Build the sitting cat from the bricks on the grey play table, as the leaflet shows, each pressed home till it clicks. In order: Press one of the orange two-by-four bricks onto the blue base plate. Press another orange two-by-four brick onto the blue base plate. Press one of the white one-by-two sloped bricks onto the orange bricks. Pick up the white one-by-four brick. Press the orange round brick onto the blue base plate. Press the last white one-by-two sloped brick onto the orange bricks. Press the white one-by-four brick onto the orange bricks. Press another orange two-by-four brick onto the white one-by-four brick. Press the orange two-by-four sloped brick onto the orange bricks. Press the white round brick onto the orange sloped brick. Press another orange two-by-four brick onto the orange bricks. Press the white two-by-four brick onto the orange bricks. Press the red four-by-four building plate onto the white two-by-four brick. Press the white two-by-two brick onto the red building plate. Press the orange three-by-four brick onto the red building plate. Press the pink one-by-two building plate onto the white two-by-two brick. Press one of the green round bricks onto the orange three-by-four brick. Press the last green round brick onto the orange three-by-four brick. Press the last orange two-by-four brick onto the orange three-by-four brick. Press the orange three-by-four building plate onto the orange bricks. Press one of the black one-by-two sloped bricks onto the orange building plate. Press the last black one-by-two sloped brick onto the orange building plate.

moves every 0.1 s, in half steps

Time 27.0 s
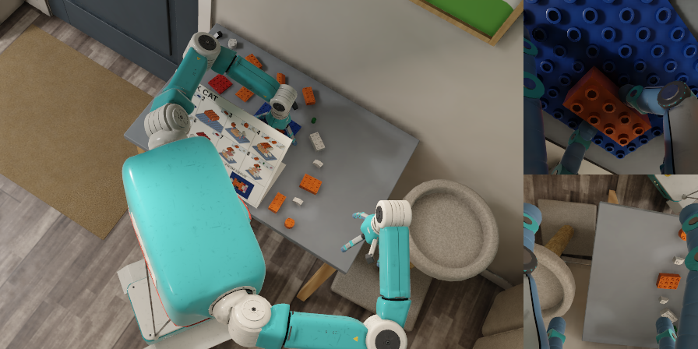C566 R607852356499600500460500592126t500427623i572500623m500572623r428500623e603825288 L555926474501600500558499582024t500517621i581500620m500479622r416500618e490852498

hold
L496510500t500479487i503500498m500533479
L496502500t500492496i501500499m500513495
L498500499t500501500i501500500m500500501
Lt500502500i501500500m500498500
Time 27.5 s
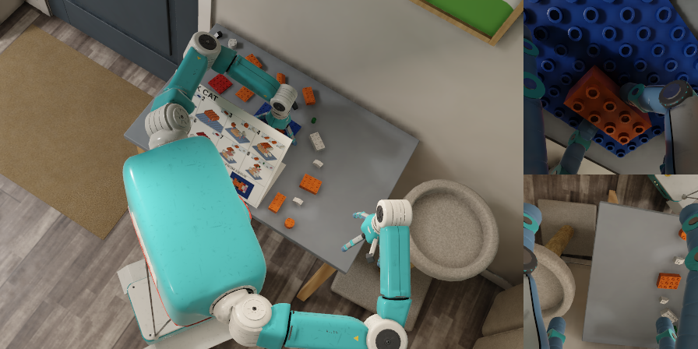C566 R607852356499600500460500592126t500427623i572500623m500572623r428500623e603825288 L555926474500600500558500582028t500519622i580500621m500478623r416500618e490852499

L497500501t500502500m500497500
L497494501t500503500m500497500
L497482501t500504500i503500498m500496500r498500498
L498464499
L494434501t500504501i506500497r493500495
L486414508t500507502i509500494m500495501
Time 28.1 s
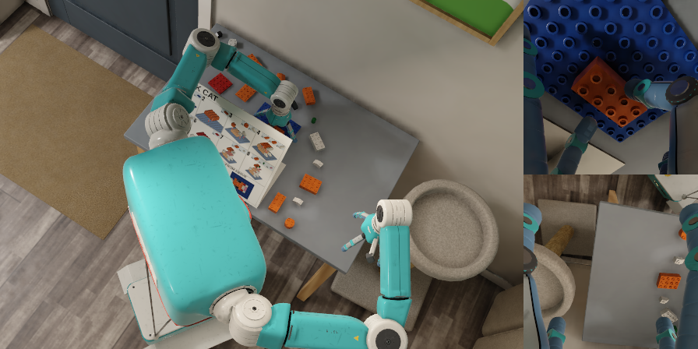C566 R607852356499600500460500592126t500427623i572500623m500572623r428500623e603825288 L554918475500600500558500582037t500524622i581500620m500474622r417500619e488848500

L450434528500502500500t500515502i513500491m500487501r488500491
L412470547500504500500t500517501m500483501r493500494
L393492559500506500500t500513500i508500493r494500495
L392498558500506500500i503500497
L392500558499506502500i503500497
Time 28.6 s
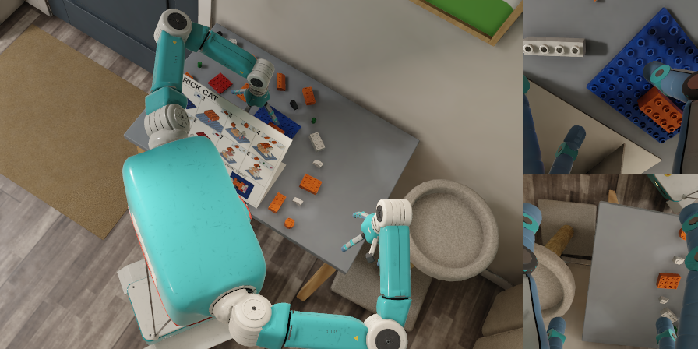C566 R607852356499600500460500592126t500427623i572500623m500572623r428500623e603825288 L532910487500600501561499579072t500543623i592500612m500458623r405500610e465834504

L393500559499506502500t500501500r499500499
L392500561500506500500
L391500560500506500500
L392500561500506500500r499500499
L395500560500506500500r498500498
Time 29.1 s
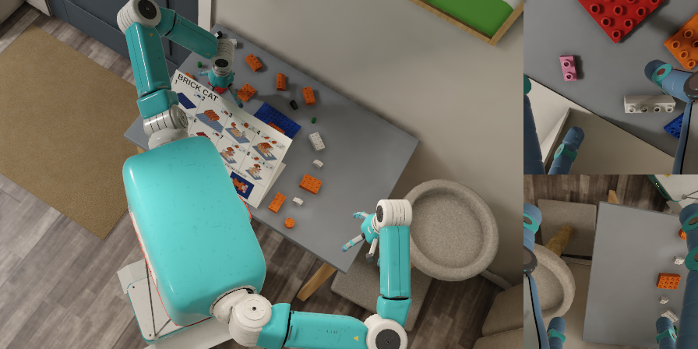C566 R607852356499600500460500592126t500427623i572500623m500572623r428500623e603825288 L503910503500600500566500575074t500544623i591500613m500456623r405500610e445814497

L393502559500506500500
L393502559500506500500
L401508554500506500500
L415516547
L447524529502502501500
